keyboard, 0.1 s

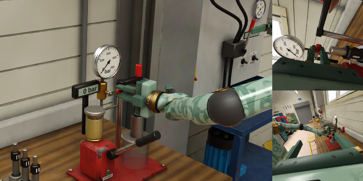R 472 322 1518, -76 7 -65, -65 -1 76, 110. L -19 503 1367, -83 2 56, 2 100 -1, 17. Camera 1634, 2 34 94, 100 -6 0

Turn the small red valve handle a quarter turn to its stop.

L> r2 i3 l3 x17
